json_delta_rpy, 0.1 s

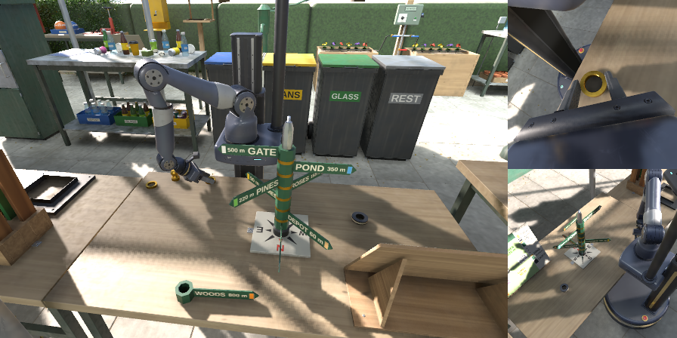R 162 -136 18, -46 61 -65, 80 60 0, 48. Base. Camera 1167 200 729, -84 -11 -54, -13 99 0

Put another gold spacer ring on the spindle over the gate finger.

{"arm": {"position": {"x": -0.1, "y": 0.2, "z": 4.3}, "grip": 0.34}}
